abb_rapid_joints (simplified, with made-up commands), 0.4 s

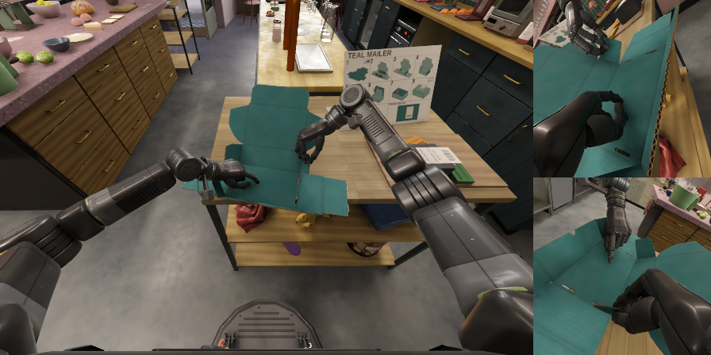R joints 66 19 -42 50 85 -94 -57, 555 -134 924, -23 4 -97, 14 99 1, 2, tips 15 35 125, 21 51 126, 4 54 126, -12 55 122, -28 53 109. L joints 50 41 -62 97 70 -47 -17, 493 91 851, 12 -11 -99, -47 87 -15, 0, tips 32 -78 95, 29 -110 121, 6 -40 64, -9 -38 59, -22 -38 55. Torso joints 313. Base. Head 0 49. Camera 82 0 1399, 64 0 -77, 0 -100 0
T_ROB_R: MoveAbsJ [65.8,18.9,-41.6,49.7,85.2,-93.7,-56.7], v10, fine, tool0;
T_ROB_R: g_MoveTo 2.5;
T_ROB_R: Set_thumb [15.1,35.1,125.2];
T_ROB_R: Set_index [21.0,51.4,126.0];
T_ROB_R: Set_middle [3.8,53.7,126.0];
T_ROB_R: Set_ring [-12.5,55.5,122.5];
T_ROB_R: Set_little [-27.9,52.7,109.3];
T_ROB_L: MoveAbsJ [50.4,41.0,-62.3,97.4,69.5,-46.9,-17.3], v10, fine, tool0;
T_ROB_L: g_MoveTo 0.0;
T_ROB_L: Set_thumb [32.4,-77.8,94.6];
T_ROB_L: Set_index [28.7,-109.7,121.3];
T_ROB_L: Set_middle [5.5,-40.2,64.2];
T_ROB_L: Set_ring [-9.5,-37.8,59.1];
T_ROB_L: Set_little [-22.1,-37.8,54.8];
Set_torso [312.5];
Set_base [0.0,0.0,0.0];
Set_head [0.0,48.7];

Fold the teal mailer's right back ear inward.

T_ROB_R: MoveAbsJ [64.9,19.3,-41.3,52.1,84.4,-92.1,-53.1], v30, fine, tool0;
T_ROB_R: g_MoveTo 0.0;
T_ROB_R: Set_thumb [20.3,73.7,104.0];
T_ROB_R: Set_index [18.9,30.1,114.4];
T_ROB_R: Set_middle [4.7,43.7,119.5];
T_ROB_R: Set_ring [-11.5,49.6,119.5];
T_ROB_R: Set_little [-27.9,49.7,109.3];
T_ROB_L: MoveAbsJ [50.8,40.6,-63.3,96.8,68.3,-48.6,-16.7], v20, fine, tool0;
T_ROB_L: Set_thumb [32.4,-77.7,94.5];
T_ROB_L: Set_index [26.9,-92.9,125.8];
T_ROB_L: Set_middle [5.6,-40.2,64.1];
T_ROB_L: Set_ring [-9.5,-37.8,59.0];
T_ROB_L: Set_little [-22.0,-37.9,54.9];
Set_base [-0.1,-0.2,0.0];
Set_head [0.1,48.6];
